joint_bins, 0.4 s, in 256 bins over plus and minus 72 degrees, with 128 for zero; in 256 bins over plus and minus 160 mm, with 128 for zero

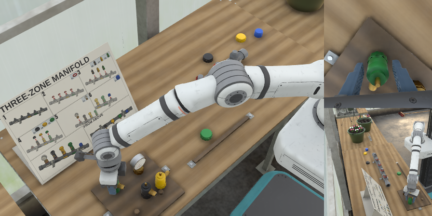R joints -54 72 51 0 58 16, 481 587 47, 0 0 -100, 62 -78 0, 46. Torso joints 590. Base. Camera -48 947 1228, 41 -46 -79, -75 -67 0

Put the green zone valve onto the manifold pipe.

128 128 128 128 128 128 47 128 128 128 128
